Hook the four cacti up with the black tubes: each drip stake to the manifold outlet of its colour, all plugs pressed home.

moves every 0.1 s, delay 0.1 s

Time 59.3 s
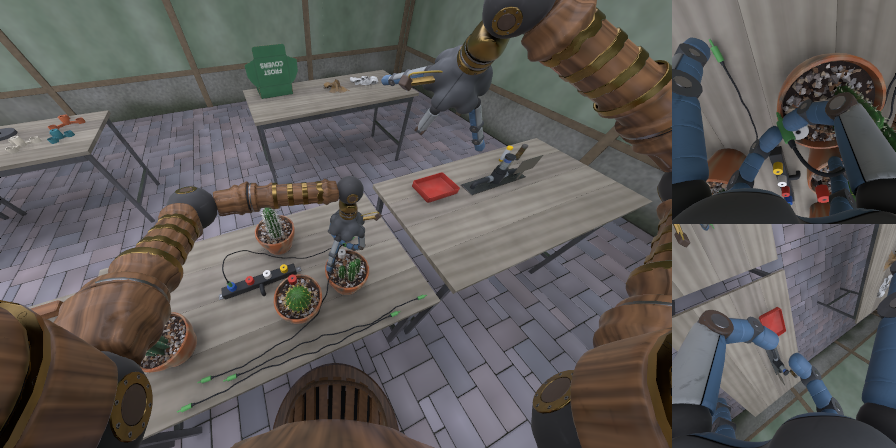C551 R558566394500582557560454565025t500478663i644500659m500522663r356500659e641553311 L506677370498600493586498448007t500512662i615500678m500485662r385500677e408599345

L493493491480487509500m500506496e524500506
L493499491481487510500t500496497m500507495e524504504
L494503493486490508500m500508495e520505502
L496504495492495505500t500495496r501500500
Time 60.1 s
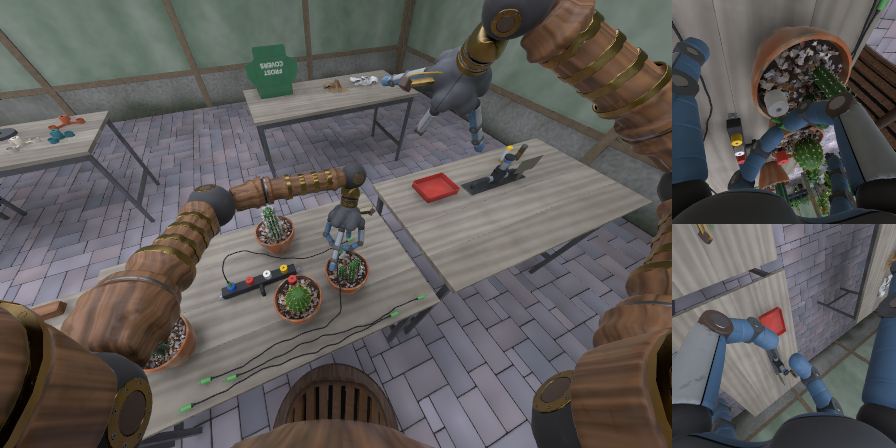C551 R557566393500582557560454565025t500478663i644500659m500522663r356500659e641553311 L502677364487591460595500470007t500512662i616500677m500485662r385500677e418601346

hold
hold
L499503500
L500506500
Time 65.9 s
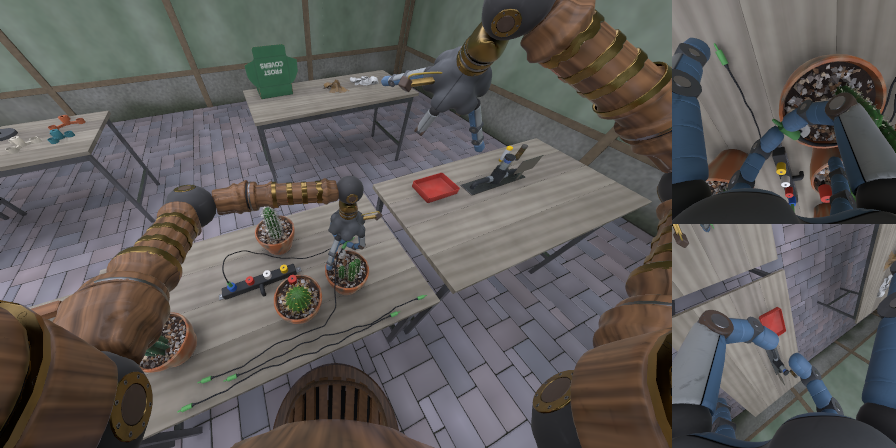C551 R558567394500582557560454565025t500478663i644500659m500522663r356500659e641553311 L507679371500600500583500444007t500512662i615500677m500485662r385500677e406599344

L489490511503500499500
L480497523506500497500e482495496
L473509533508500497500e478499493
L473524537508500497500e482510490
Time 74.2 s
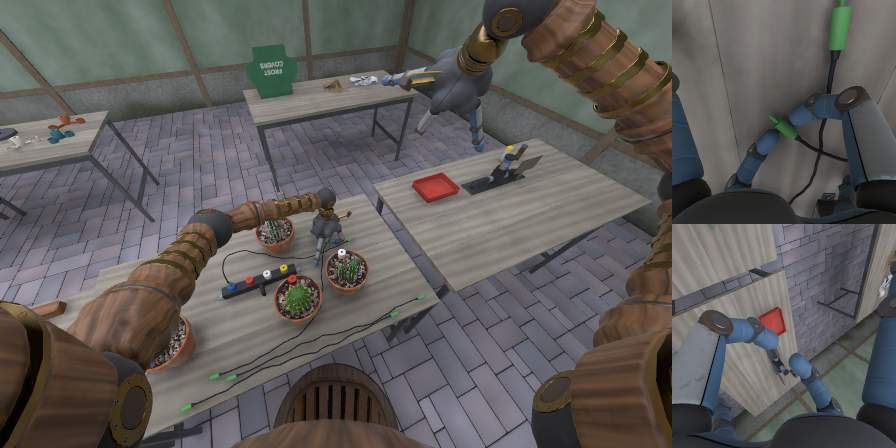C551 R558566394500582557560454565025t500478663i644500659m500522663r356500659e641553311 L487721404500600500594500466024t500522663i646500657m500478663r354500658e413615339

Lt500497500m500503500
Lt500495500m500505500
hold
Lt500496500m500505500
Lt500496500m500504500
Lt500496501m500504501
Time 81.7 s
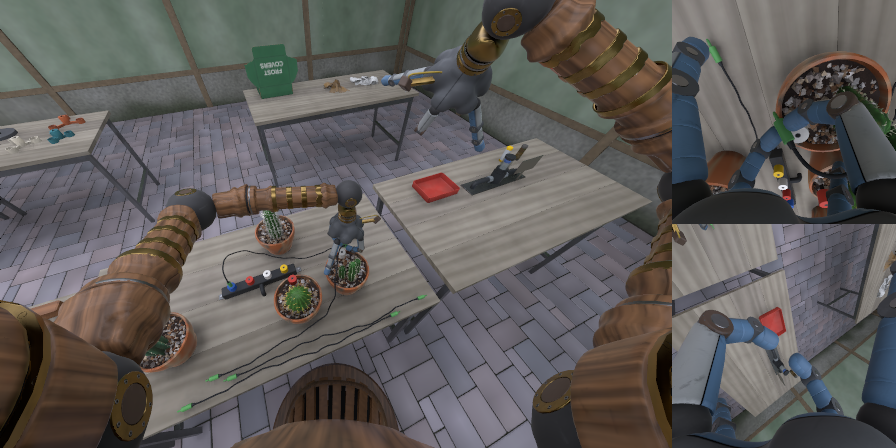C551 R558566394500582557560454565025t500478663i644500659m500522663r356500659e641553311 L506679369499600497584499446007t500513661i616500677m500486662r374500673e407599344

L493488489480487508500t500487489m498522481e521499506
L492496488479487510500t501485487m499525478e524503505
L493501489482489509500t500484487m499526477
L495504492489492507500
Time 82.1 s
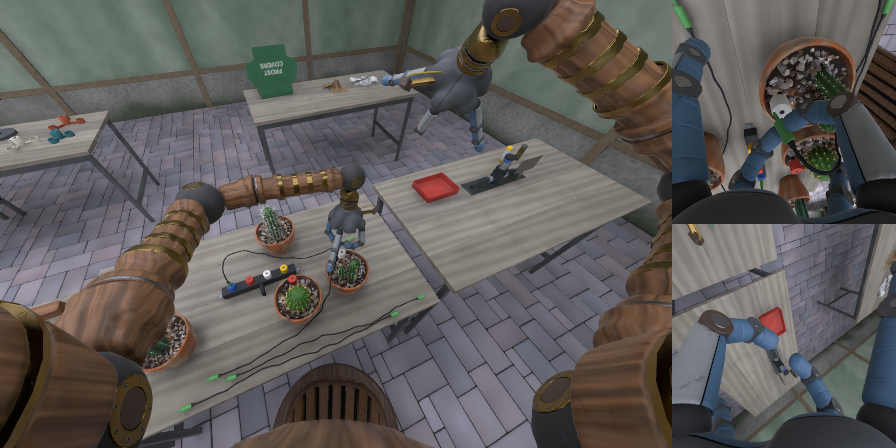C551 R558566394500582557560454565025t500478663i644500659m500522663r356500659e641553311 L503675364490594468593498464007t500513661i615500678m500486662r374500673e415599346

L496504495494496504500
Lt500488491i499500500m499522482
Lt500491494i496500501m499517487r499500500
Lt500494496m499512491
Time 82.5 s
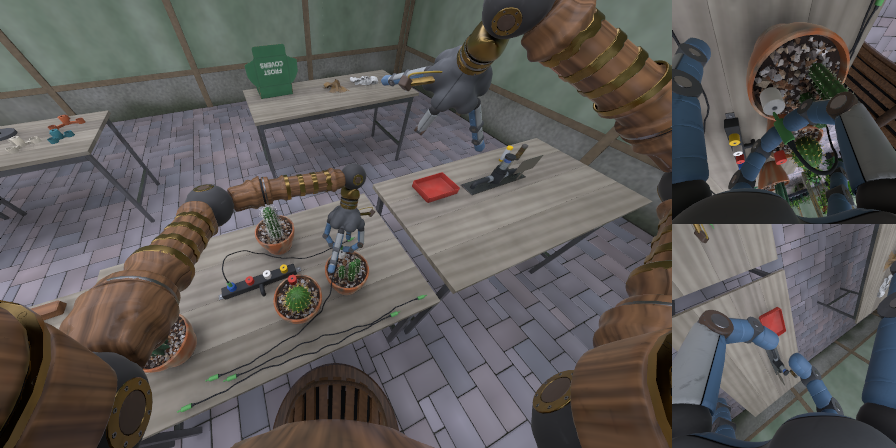C551 R557566393500582557560454565025t500478663i644500659m500522663r356500659e641553311 L502676362487590459595499469007t500513661i614500678m500486662r374500673e417601346

Li499500500r498500499
Li502500499r500500499
hold
hold
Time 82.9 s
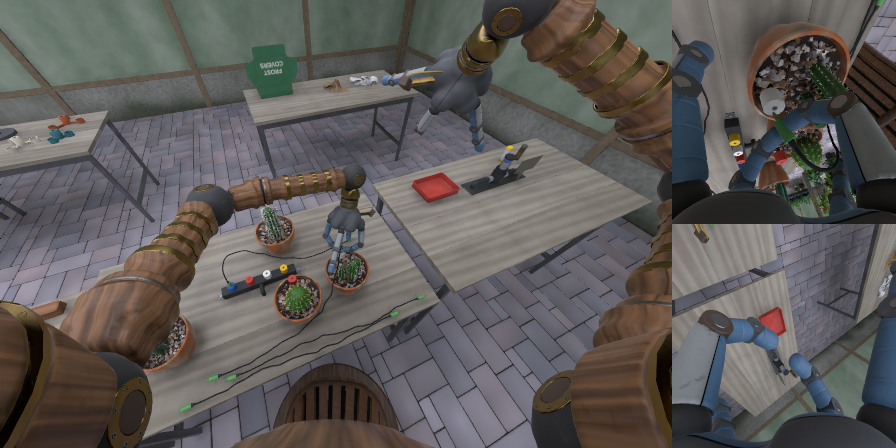C551 R558566394500582557560454565025t500478663i644500659m500522663r356500659e641553311 L502676362487591460595500469008t500514662i613500678m499486662r374500673e417601346

L499501498493500503500i502500499r505500503e515494504
L499502498487500505500r507500504e526489507
L500501499490500503500
Li501500500r503500501
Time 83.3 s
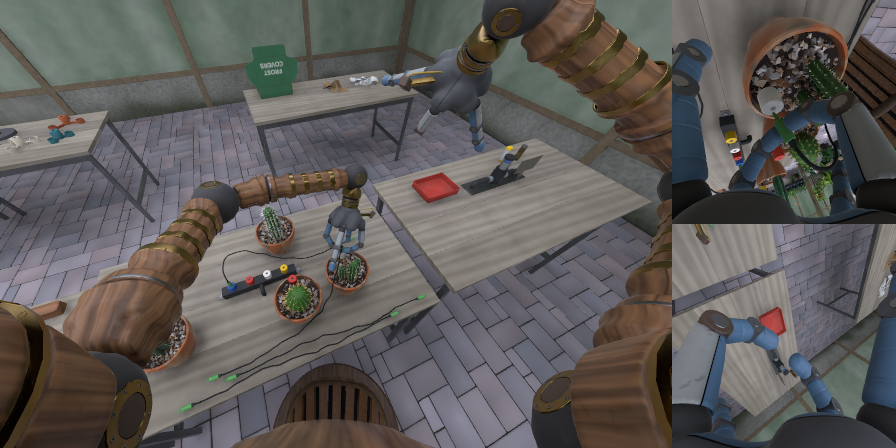C551 R558566394500582557560454565025t500478663i644500659m500522663r356500659e641553311 L502677362483585449595500469008t500514662i614500677m499486662r379500675e423598348

L499501498
L498503498m500512491r501500500
L498504499r503500501
L499504500
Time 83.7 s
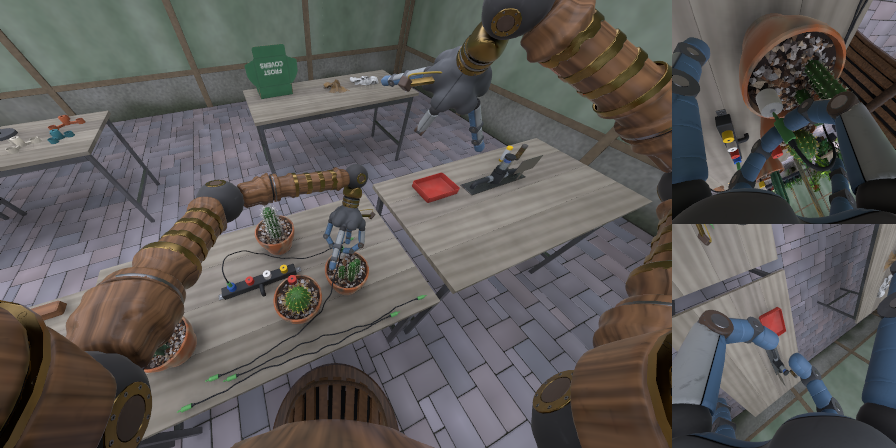C551 R557566393500582557560454565025t500478663i644500659m500522663r356500659e641553311 L502678362483584448595500469008t500514662i615500677m499486662r382500676e424599348

L500504500
L499503501
Lt500491493m501515488
Lt500489492m501518486
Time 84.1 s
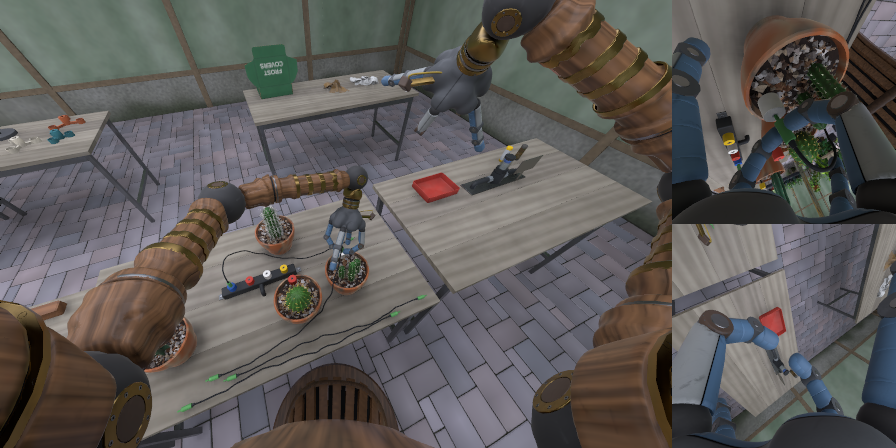C551 R558566394500582557560454565025t500478663i644500659m500522663r356500659e641553311 L502679362483584448595500469008t500514662i615500677m499486662r384500677e424599348

Lt500488491m501520484
Lt500486490m501522481
Lt500485488m501525478
Lt500484487m501526477
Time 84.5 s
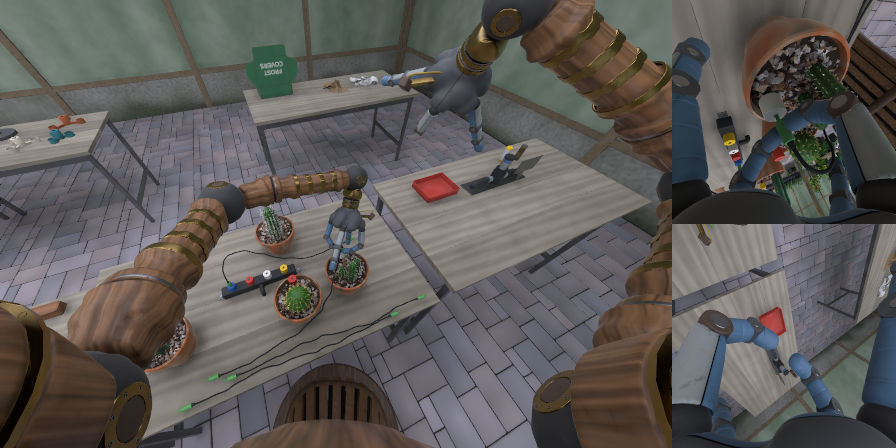C551 R557566394500582557560454565025t500478663i644500659m500522663r356500659e641553312 L502679362483584448595500469007t500513661i615500677m499486662r384500677e424599348

L499502500
L499503501m502526477
L498504501
L498505500
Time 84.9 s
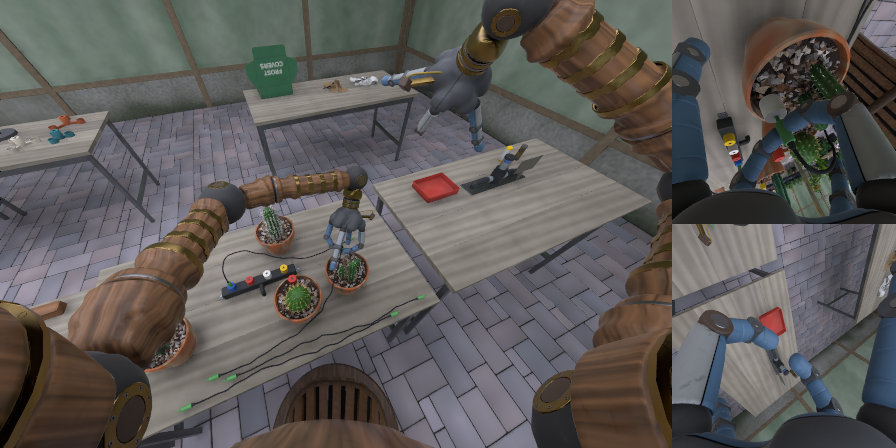C551 R557566394500582557560454565025t500478663i644500659m500522663r356500659e641553312 L502680363483584448595500469007t500513661i615500677m497486662r384500677e425600348

L498506500
L498505500e504499501
L497505500t500485489m505526477
hold
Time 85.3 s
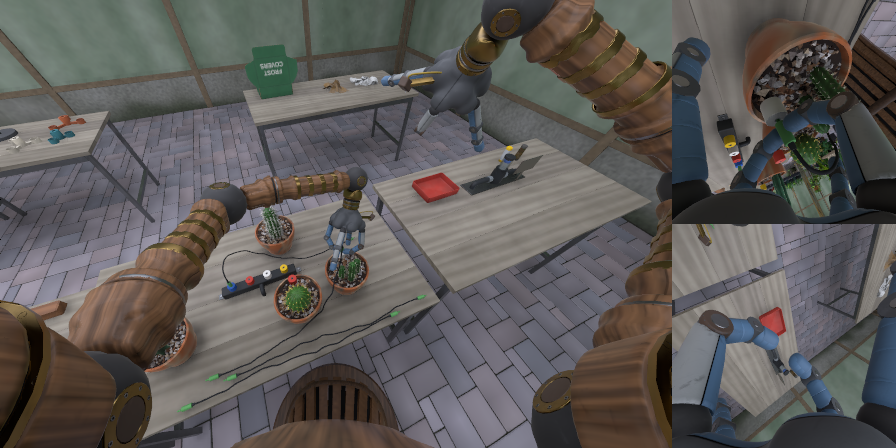C551 R557566394500582557560454565025t500478663i644500659m500522663r356500659e641553312 L502681363483584448595499469006t500512660i615500677m496486661r384500677e425599348

L497503500
L497500500
hold
L498500500
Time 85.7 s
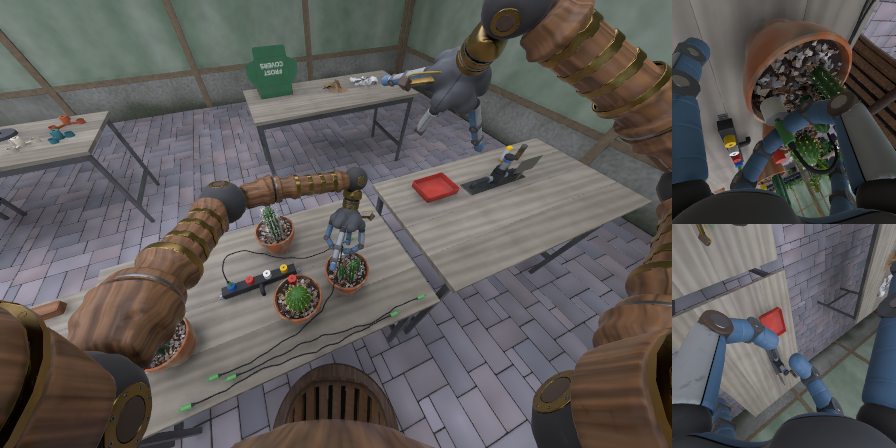C551 R557566394500582557560454565025t500478663i644500659m500522663r356500659e641553312 L502681363483584448595499469007t500513660i615500677m497486661r384500677e425599348

Lt499485489m506526476
hold
Lt499487491m503524479
L498500500t500494496m503512491
L499499500t500501500m500501500
Lt500501500m500499500
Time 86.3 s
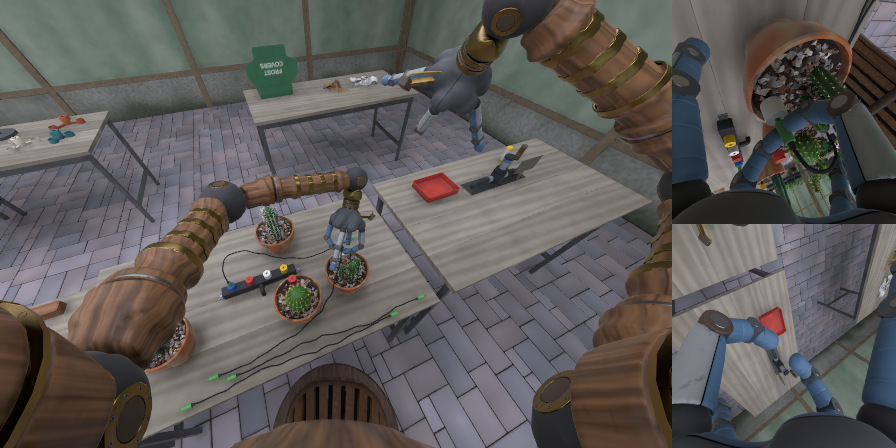C551 R557566394500582557560454565025t500478663i644500659m500522663r356500659e641553312 L502680363483584448595500469008t500514661i615500677m497486662r384500677e425599348

L499498499t500502500m500499500
L499493499501500500500t500502499m500498499
L499488499502500500500
L499485499503500499500
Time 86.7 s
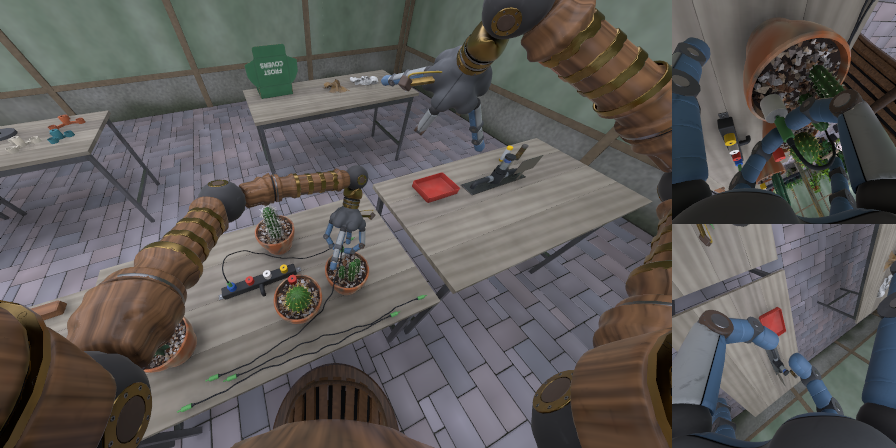C551 R557566393500582557560454565025t500478663i644500659m500522663r356500659e641553311 L502678363483585450595500469013t500516660i615500677m497483662r384500677e424598348

L499486499
L499490499501500500500t500500501i506500497m501499500r494500497
L499496499t500501502i516500491m502499501r484500491
Lt500502502i517500491r480500488
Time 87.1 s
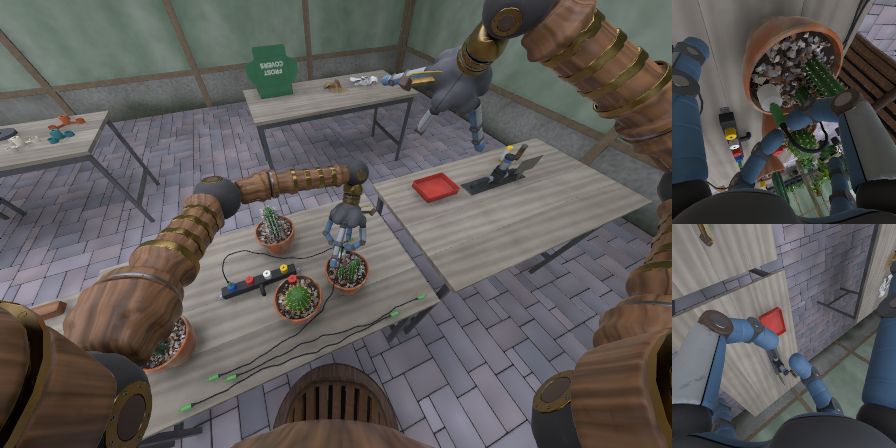C551 R558566394500582557560454565025t500478663i644500659m500522663r356500659e641553311 L502674363484586452595500469014t500517661i621500674m498483662r379500674e422596349

Li517500490m502499501r480500488
Lt500500501i518500487m502500501r483500487
Lt500496501m501504501
L499499499
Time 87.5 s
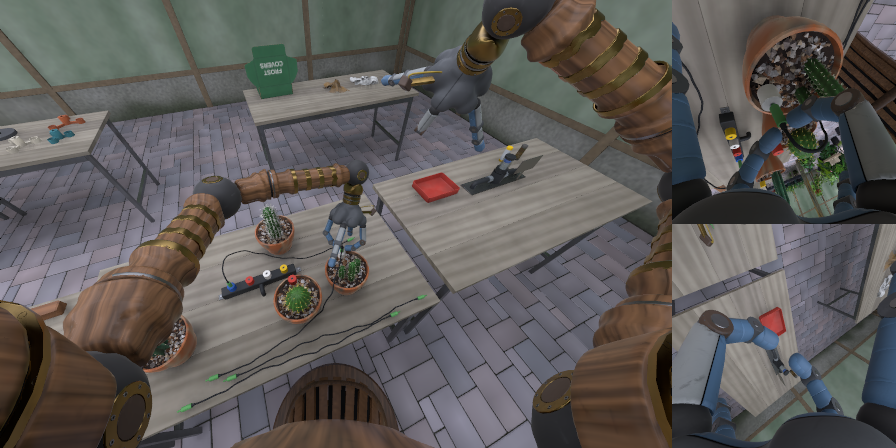C551 R558566394500582557560454565025t500478663i644500659m500522663r356500659e641553311 L502674363484586451595500469015t500517663i643500660m500483663r357500660e422596348

Lt500495500m500505500
Lt500495500m500506500
Lt500495500m500506499
Lt500497497i499500501m500506495r500500501
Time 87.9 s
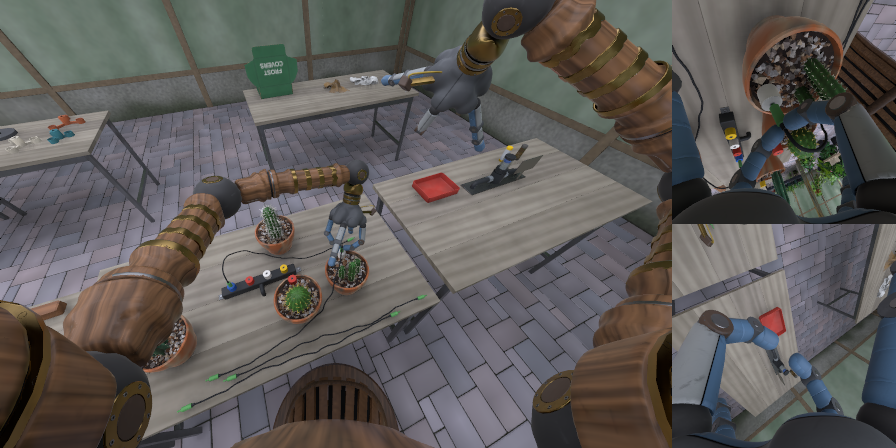C551 R558566394500582557560454565025t500478663i644500659m500522663r356500659e641553311 L502674363484586451595500469006t500513664i646500658m500487665r355500657e422596349

Li497500503r501500502
Lt500497495i495500504m500507493r503500503
Lt500496496i496500503r505500504
L499499499t500495496i497500502m501508494r504500503
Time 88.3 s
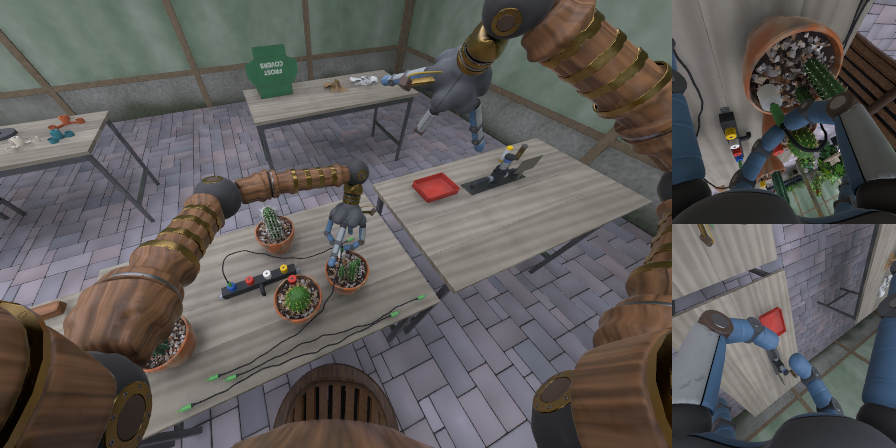C551 R558566394500582557560454565025t500478663i644500659m500522663r356500659e641553311 L502674363484586451595500469007t500513663i641500662m500487663r357500660e423596348

Li494500504r507500505
Lt500494496i493500505m501509494r508500506
Lt500493495i493500505m501510493r507500505
Li494500504m501511492r507500505
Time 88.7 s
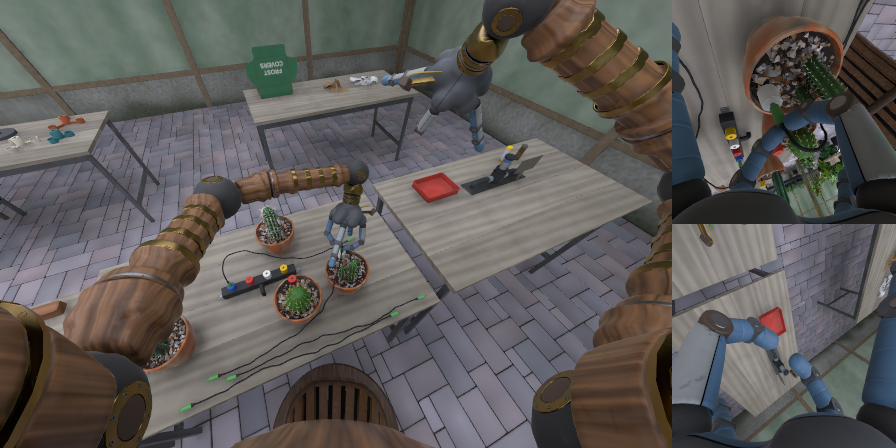C551 R558566394500582557560454565025t500478663i644500659m500522663r356500659e641553311 L502674363484586451595500469007t500513663i635500666m500487663r365500666e423596348

Lt500492494i494500504m501512491r507500505
Li494500504r507500504
Lt500491494i494500504m501513490r506500503
Lt500491493i495500503m501514489r505500503
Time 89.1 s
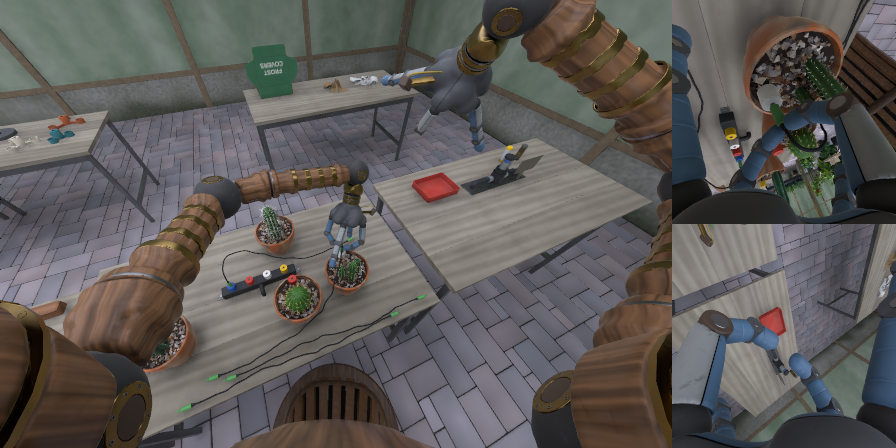C551 R558566394500582557560454565025t500478663i644500659m500522663r356500659e641553311 L502674363484586451595500469007t500513663i628500671m500487663r373500671e423596348

Lt500490493i496500503m501515489r503500502
Lt500490492i496500502m501516488r503500502
Li496500502m501517487r504500502
Lt500489491i496500502m500517486r504500502
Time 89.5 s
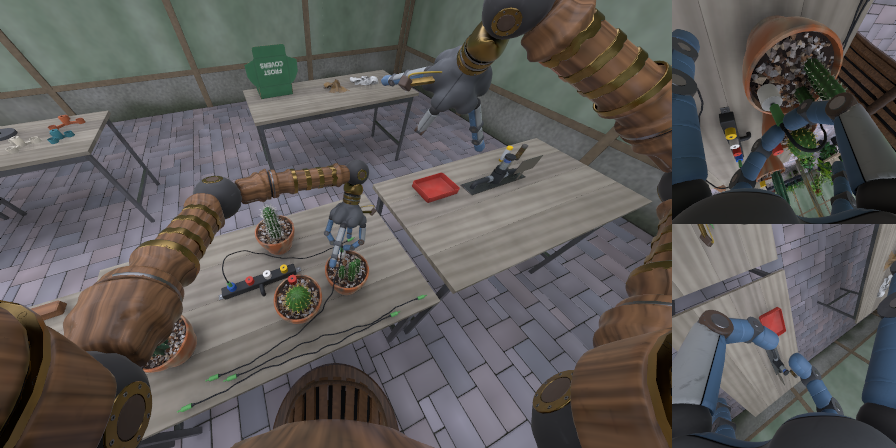C551 R558566394500582557560454565025t500478663i644500659m500522663r356500659e641553311 L502674363484586451595500469006t500513663i622500674m500487664r378500674e422596348

Li496500502m501518485r504500502
Lt500488490i496500502m501519485r504500502
hold
Li497500501r504500502
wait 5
L499500500
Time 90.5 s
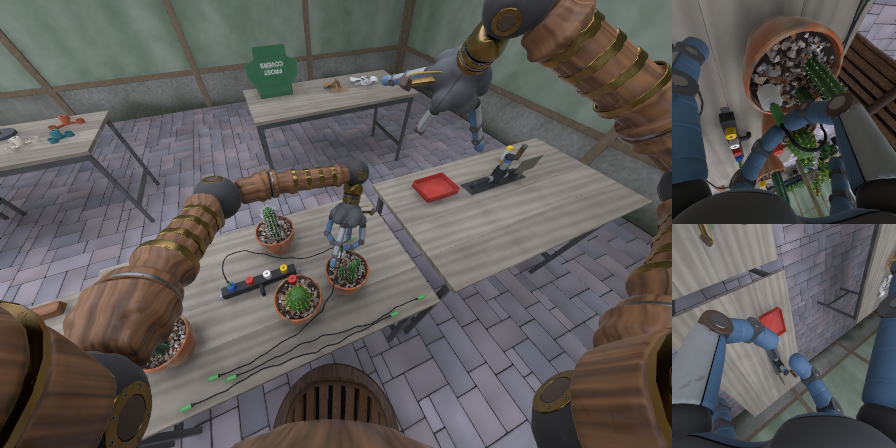C551 R558566394500582557560454565025t500478663i644500659m500522663r356500659e641553311 L502674363484586451595500469006t500513663i616500676m500487664r384500677e423596348

L499501501
L499504501t500487489i499500501m501521483
L498507500t500485487m501524479
L498510499t500483485m501527476
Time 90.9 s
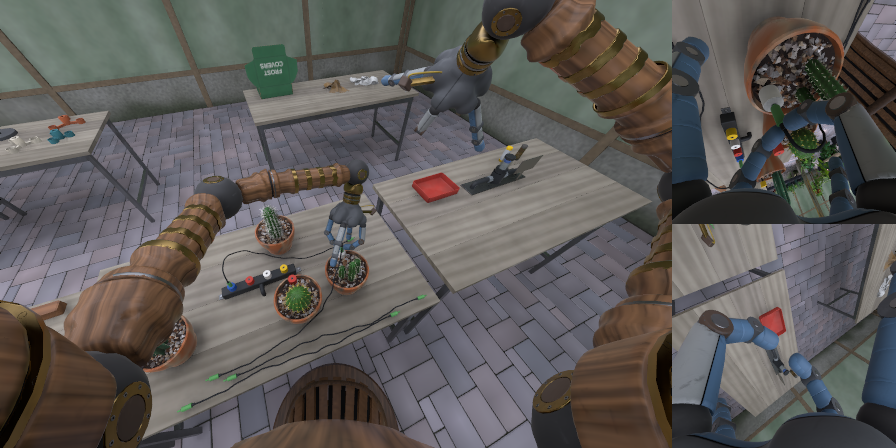C551 R558566394500582557560454565025t500478663i644500659m500522663r356500659e641553312 L502675364484586451595500469007t500513663i616500677m499486664r384500677e423596349

L498513498i501500500m502527475
L498514498t500482485i502500499m503528474r498500499
L498513498i504500498m503529473r497500498
L497512499t500482485i504500498m504530473r496500498e502503499
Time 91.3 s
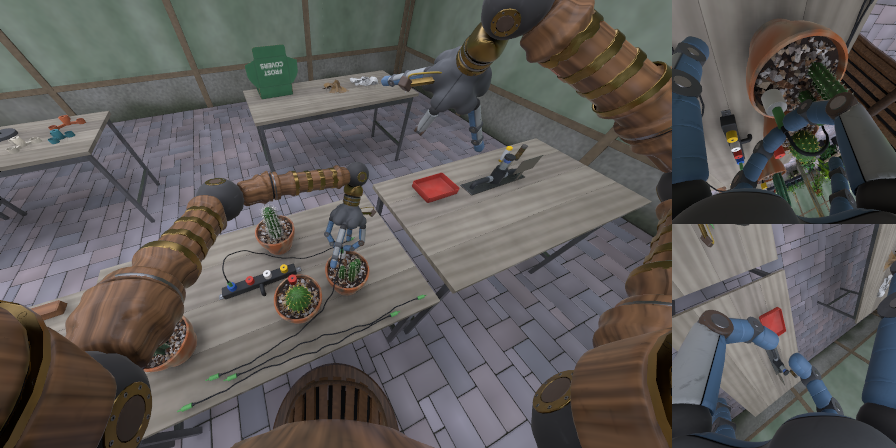C551 R558566394500582557560454565025t500478663i644500659m500522663r356500659e641553312 L503677364484586451595500469007t500512662i617500676m495486663r383500676e424598349

Lt500481484m505530472
L497502500i502500499r498500499
L497496500t500480482m506530472
L497495499t500479481m506531471
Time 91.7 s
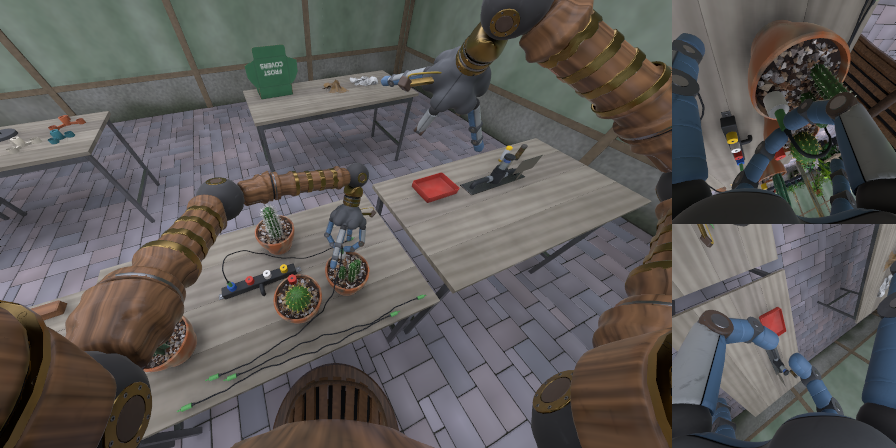C551 R557566394500582557560454565025t500478663i644500659m500522663r356500659e641553312 L502677364484586451595500469006t500513663i620500675m494487663r380500675e424597349

hold
Lt500478479i499500500m505531469r501500501
L498498499t500477478
Lt500476477i498500501m504532468r502500501
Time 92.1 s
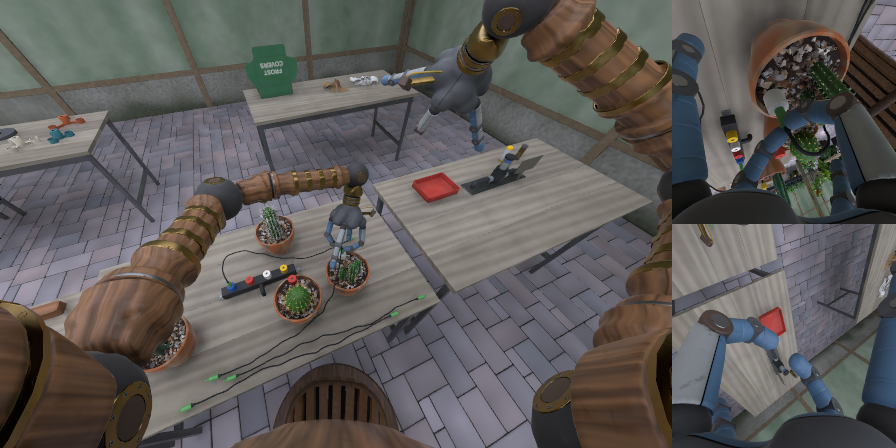C551 R557566393500582557560454565025t500478663i644500659m500522663r356500659e641553311 L502676363484586451595500469006t500514664i620500675m496488663r380500675e423597348

Lt500480481i498500501m503528474r502500501
Lt500491493i499500500m501513491r501500500
L498498499t500501500i501500500m499500500r498500499
Lm500499500r498500499
L498498498t500502500m500497500
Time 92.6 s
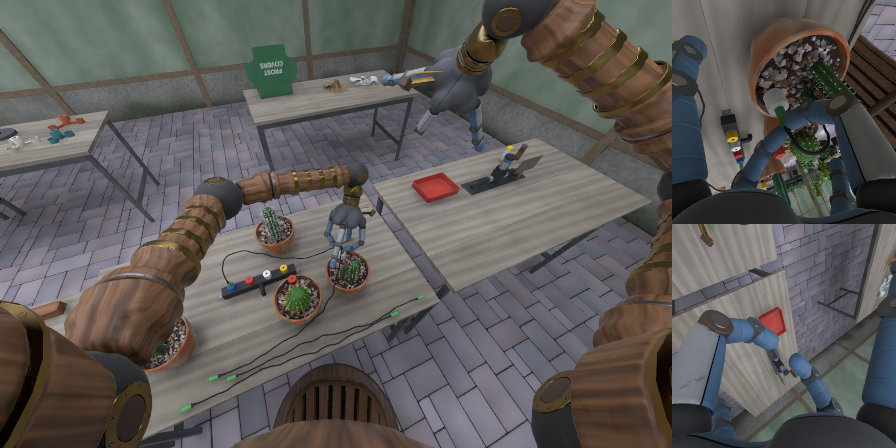C551 R557566393500582557560454565025t500478663i644500659m500522663r356500659e641553311 L502676364484586451595500469007t500515664i619500675m496488663r381500675e423597348

Lt500502499m500496500
Lt500505499i501500499m500494500r498500499
Lt500509499i513500492m502491500r486500492
Lt500507499i517500490m503492500r483500490
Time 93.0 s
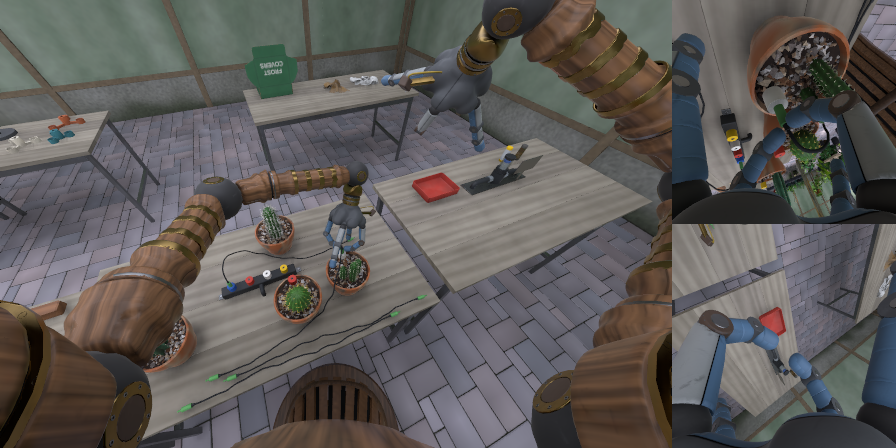C551 R557566393500582557560454565025t500478663i644500659m500522663r356500659e641553311 L502676364484586451595500469016t500519664i620500675m496483663r379500674e423596348

Lt500503499i518500488r484500489
L500499499t500499500i514500489m502499501r487500490
L500498500i509500492r490500492
L500497502t500499500i507500495m501501500
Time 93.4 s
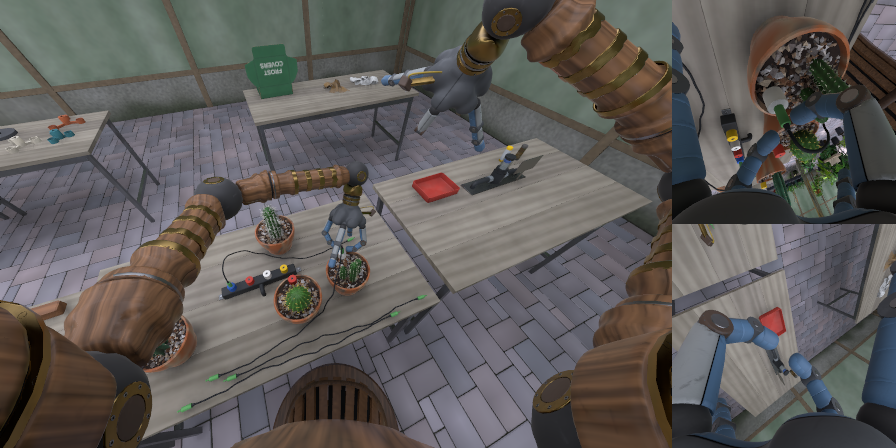C551 R558566394500582557560454565025t500478663i644500659m500522663r356500659e641553311 L502676364484586451595500469026t500523663i641500662m499477663r360500662e423596348

L501493506501500499500
L503488512501502498500r499500499
L505480521504505495500
L508474529509509492500e505479506
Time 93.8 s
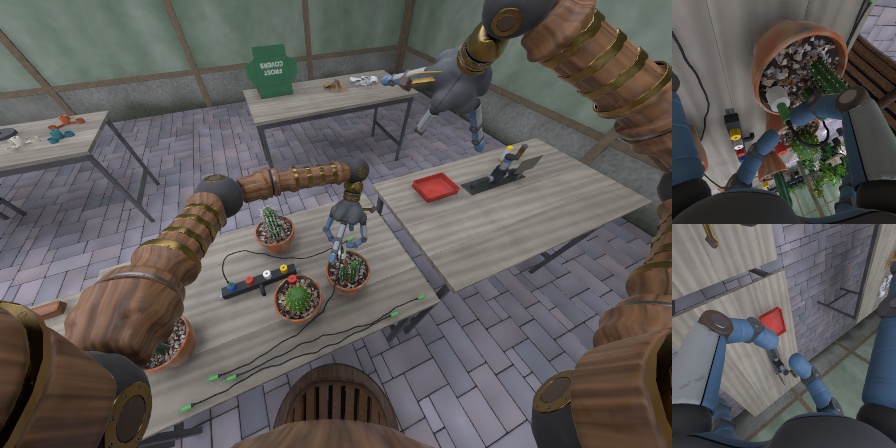C551 R558566394500582557560454565025t500478663i644500659m500522663r356500659e641553311 L504672368484587453594499467025t500522663i645500658m500478663r355500658e425593350

L507477533515513489500e495477505
L505485533519516487500e485483502
L505498533518520487500e487492500
L507509534516523489500
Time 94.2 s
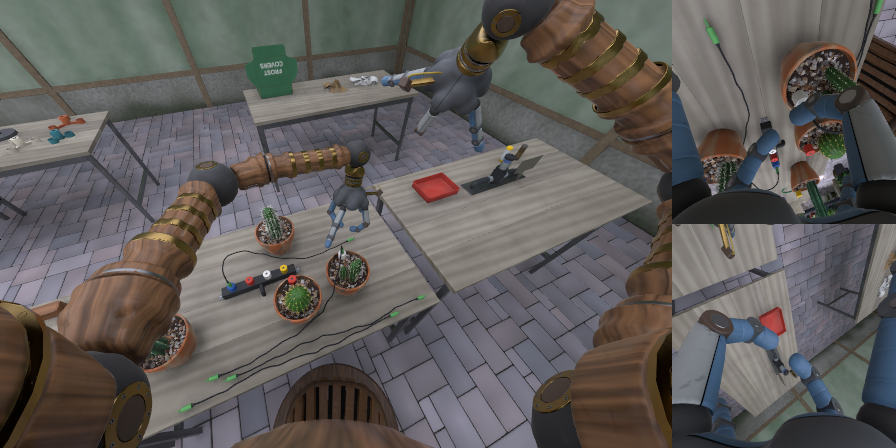C551 R557566393500582557560454565025t500478663i644500659m500522663r356500659e641553311 L507665384492597476584493446025t500522663i646500658m500478663r355500658e420586351

L509522535512524492500
L510532534509523495500
L508542526507518497500e519517498
L505549517506513497500e515521496
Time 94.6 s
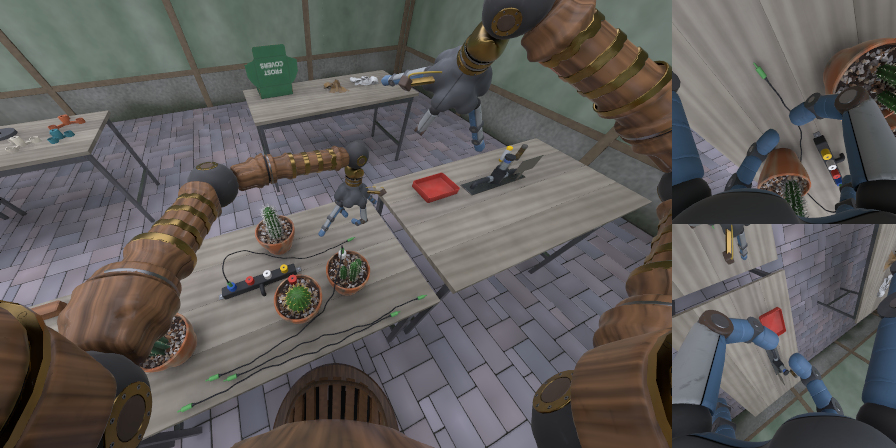C551 R558566394500582557560454565025t500478663i644500659m500522663r356500659e641553311 L512675400498600493560496420025t500522663i646500658m500478663r355500658e426590350

L502551508506509498500e511524494
L499548502505506498500e507525493
L498536499503504499500e507520494
L498524498e508514496
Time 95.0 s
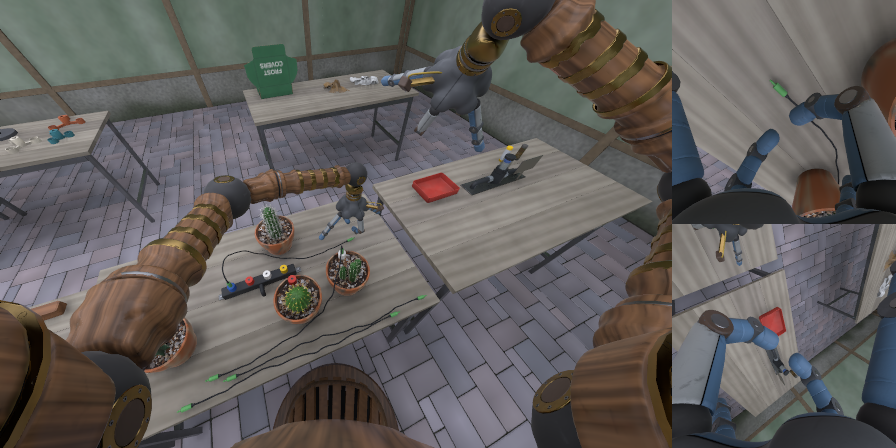C551 R557566393500582557560454565025t500478663i644500659m500522663r356500659e641553311 L513696404500600499549499413025t500522663i645500658m500478663r355500658e429599348

L499511498
L500504498
hold
hold
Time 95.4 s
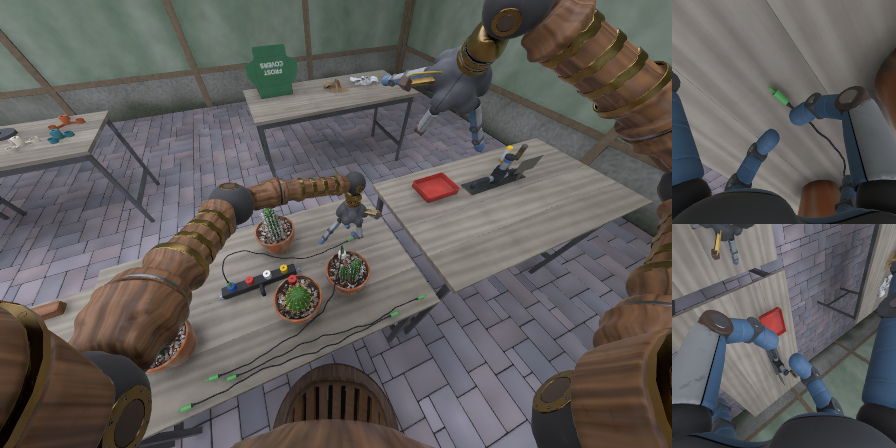C551 R558566393500582557560454565025t500478663i644500659m500522663r356500659e641553311 L513701404499600500548500412025t500522663i645500658m500478663r355500658e430601347

L499503500501500499500
L500509502
L501519502
L502527502
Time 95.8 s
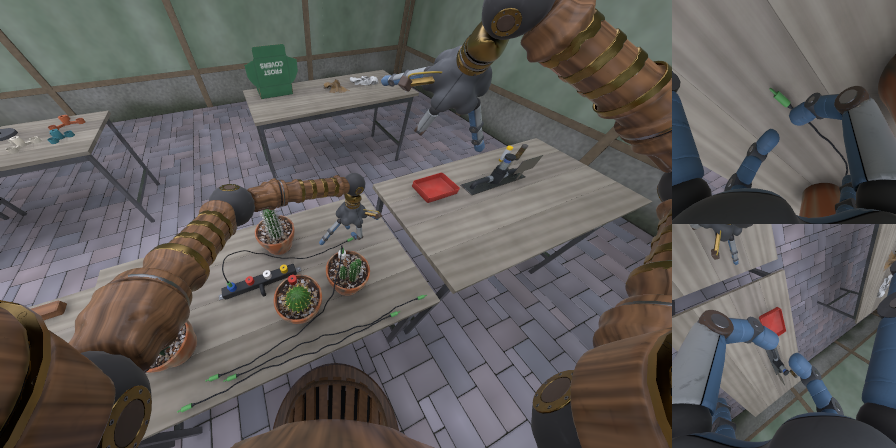C551 R557566393500582557560454565025t500478663i644500659m500522663r356500659e641553311 L514704405500600500548500412025t500522663i645500658m500478663r355500658e432603347

L501532501e518516494
L500530501e517514494
L499523500501499499500e513512495
L499515499
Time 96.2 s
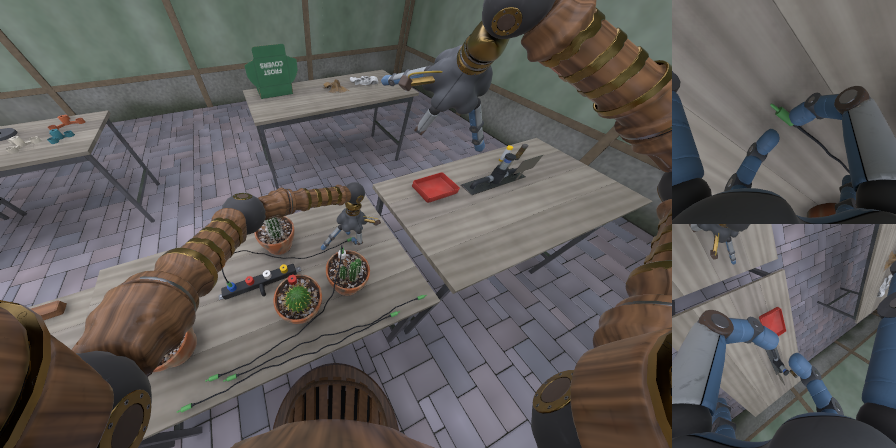C551 R557566393500582557560454565025t500478663i644500659m500522663r356500659e641553311 L514717405500600500549500413025t500522663i645500658m500478663r355500658e437609344

L499508498
L499503498
hold
L499500499
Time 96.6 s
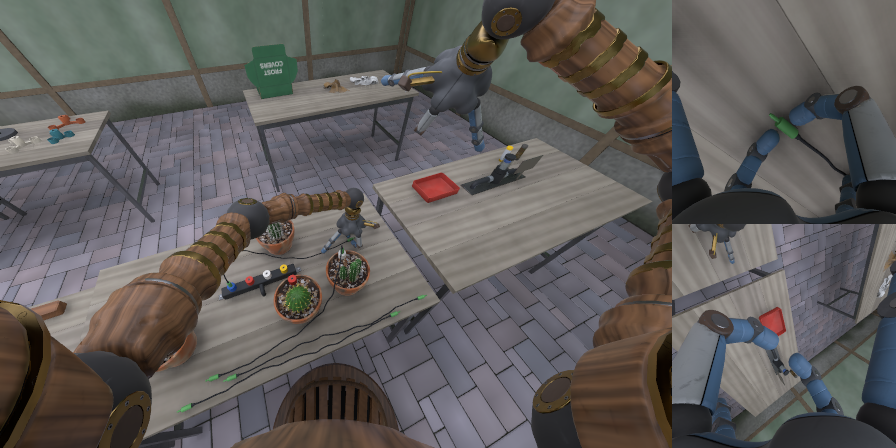C551 R557566393500582557560454565025t500478663i644500659m500522663r356500659e641553311 L514721405501600501549500413025t500522663i645500658m500478663r354500658e438611344

Lr499500500
hold
hold
hold
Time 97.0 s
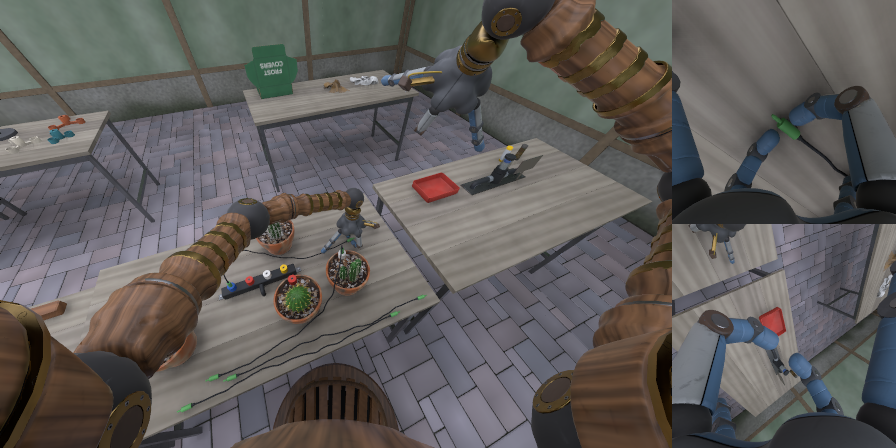C551 R557566394500582557560454565025t500478663i644500659m500522663r356500659e641553311 L514721405501600501549500413025t500522663i645500658m500478663r354500657e438611344

L497500500t500499501m500501501
L496500500t500495500m500505500
hold
Lt500495500m500505500
